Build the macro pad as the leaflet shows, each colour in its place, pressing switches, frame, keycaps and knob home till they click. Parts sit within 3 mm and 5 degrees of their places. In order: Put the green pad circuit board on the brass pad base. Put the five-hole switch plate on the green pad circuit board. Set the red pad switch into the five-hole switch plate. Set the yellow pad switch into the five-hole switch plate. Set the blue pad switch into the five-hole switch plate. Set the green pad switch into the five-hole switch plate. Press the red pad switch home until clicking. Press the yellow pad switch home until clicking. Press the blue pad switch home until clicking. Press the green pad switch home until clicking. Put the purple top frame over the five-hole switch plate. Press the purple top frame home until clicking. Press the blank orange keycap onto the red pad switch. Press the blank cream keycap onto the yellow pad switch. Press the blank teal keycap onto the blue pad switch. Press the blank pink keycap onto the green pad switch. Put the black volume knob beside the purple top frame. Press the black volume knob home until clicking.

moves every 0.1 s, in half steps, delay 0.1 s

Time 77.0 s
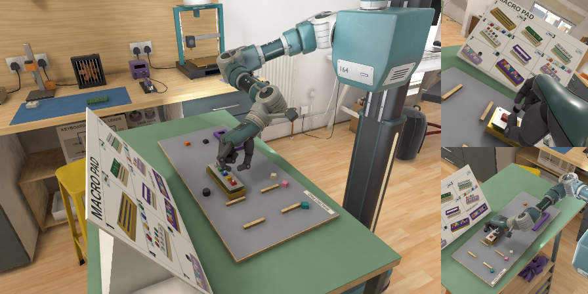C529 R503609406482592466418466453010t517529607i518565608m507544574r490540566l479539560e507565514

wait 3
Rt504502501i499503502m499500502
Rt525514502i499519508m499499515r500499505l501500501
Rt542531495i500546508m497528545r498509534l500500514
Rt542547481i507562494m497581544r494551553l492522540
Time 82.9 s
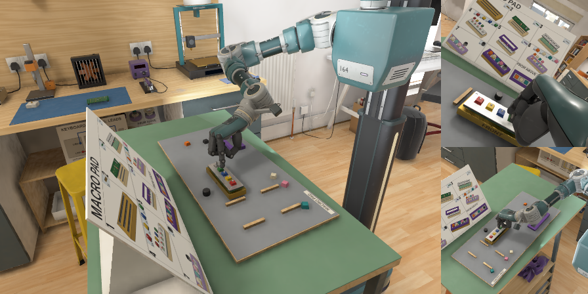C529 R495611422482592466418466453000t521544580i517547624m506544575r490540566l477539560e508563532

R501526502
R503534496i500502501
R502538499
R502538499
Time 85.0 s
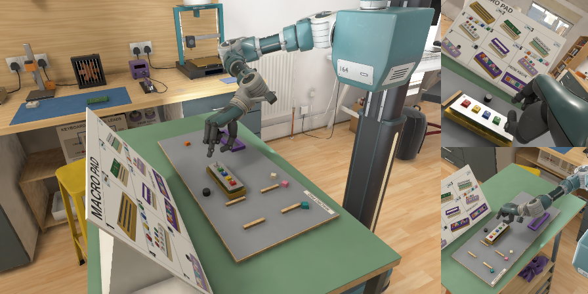C529 R493604426482592466418466453034t517516623i515588628m506544575r490540566l478539560e508559536

Rt499483498
Rt499494498
hold
hold
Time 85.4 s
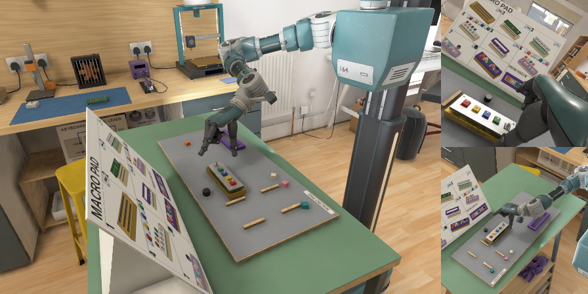C529 R493604426482592466418466453068t515489623i515601625m506544575r490540566l478539560e508559536

Rt500499500
hold
hold
hold
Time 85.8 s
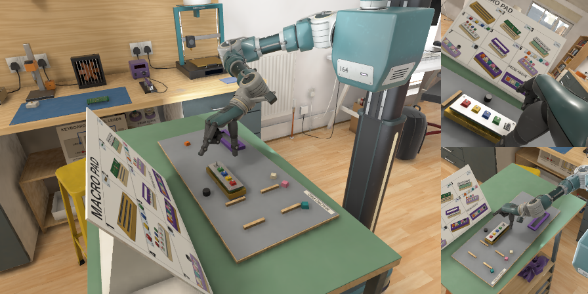C529 R493604426482592466418466453070t515487623i515601625m506544575r490540566l478539560e508559536

R503502516501500497500t500505501i500496500
R505506538501500493500t500510501i500491500e508488540
R507508565500500487500t500511501i500491500e518482569
R509512582500500482500t500513500e527480584
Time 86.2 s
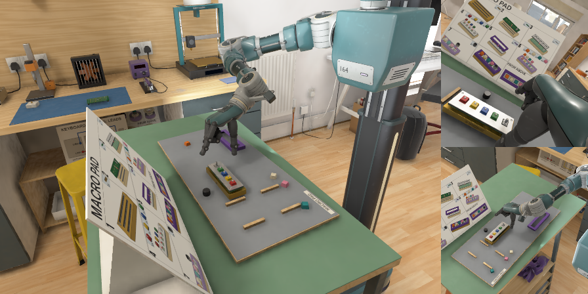C529 R493605431485593466417469453058t515495624i515593627m506544575r490540566l478539560e510557544

R509514593502500481500t500503500i500503499e536478594
R509516593501500479500t500507500i500496500m500500498r500500499l501501498e543474593
R509514593501500479500t500503500i500499500m500500499r500500501l501501500
R509514593501500479500t500505500i500496500r500500501
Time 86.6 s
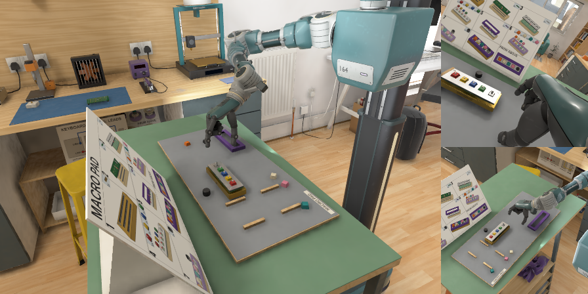C529 R495608451498594466413482453047t515504624i515589626m506544574r490540565l479539559e518552563

R510516590502500481500i500498500r500500501
R510518586502502481500t500507500i500493500m500500498r500500497l500500498
R510518580501502484500t500501500i500500499m500500501r500500499l500499500
R508516572500502487500t500499500i500501500
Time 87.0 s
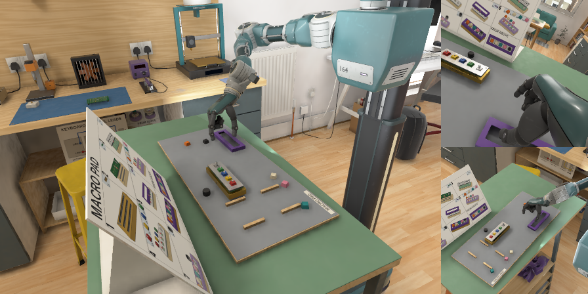C529 R497611470511594467411494454039t515510624i515584626m506544573r490540565l479539559e530547578

R507514556499500489500i500502500r500500501l500500501
R506512539501500493500r500500501
R503508521
hold
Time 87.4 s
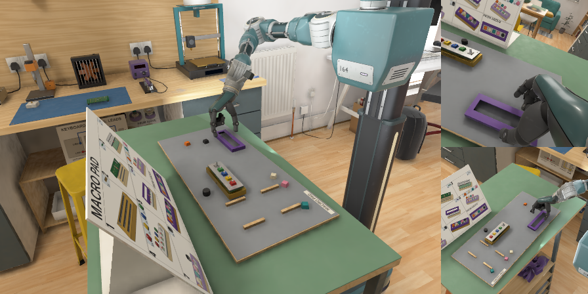C529 R498614481516593467411500455042t515508624i515587625m506544574r490540566l479539560e537545584

hold
hold
R507514492
R511528486
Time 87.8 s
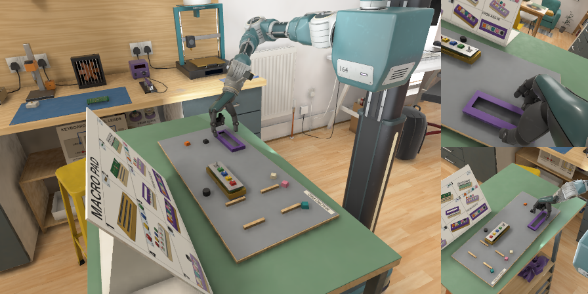C529 R498615481517593467411500455042t515508624i515587625m506544574r490540566l479539560e536546583

R510530484499500498500
R507524488
R506514495
hold
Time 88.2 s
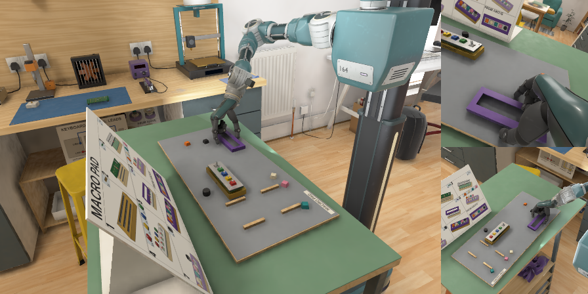C529 R500620479518593467411501455042t515508624i515586625m506544574r490540566l479539560e534548581

Rt500505500i500495500
hold
Ri500495500
Rt500505500i500495500
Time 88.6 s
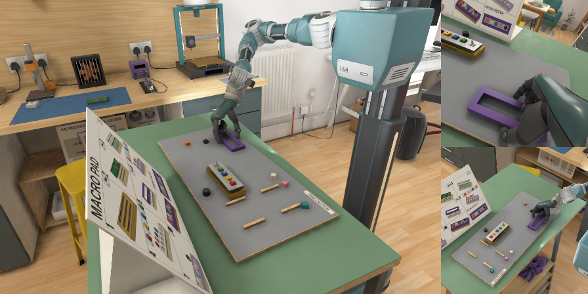C529 R500620479518593467411501455039t515509624i515582625m506544574r490540566l479539560e534548581

Ri500495500
Rt500505500i500495500
Ri500495500
Ri500495500
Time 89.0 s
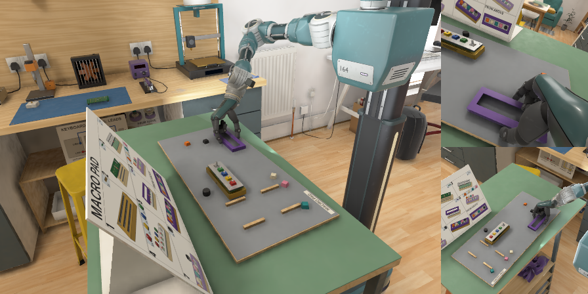C529 R500620479518593467411501455035t515509624i515576626m506544574r490540566l479539560e534548581

Rt500506500i500495500
Rt500501500i500494500
Ri500497500
Rt500510500i501492499m500500499r500500499l500500499
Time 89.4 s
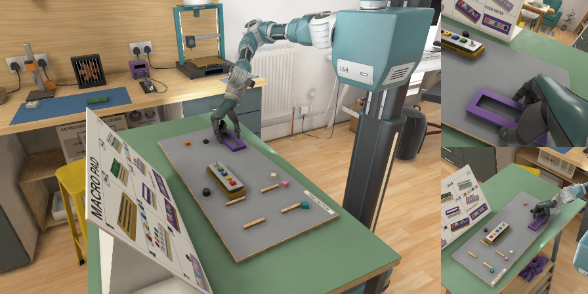C529 R500620479517593467411500455035t516509624i515574626m506544574r490540566l479539560e534548581

Rt501519498i502485496m500500497r500500497l501500497
Rt501526497i503478494
Rm500500497r500500497l501501497
Ri502479494m500500497r500500497
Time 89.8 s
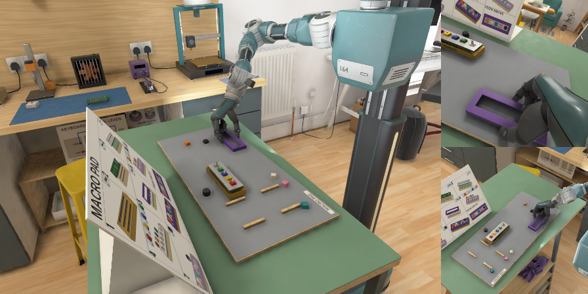C529 R500620479518593467411501455032t516511624i516572625m506544571r490540563l479539557e534548581

Rm500500497r500500497l500500498
Rm500500497r500500497l500500498
hold
R502492499t501525496m500500497r500501497l500501498
R502474499
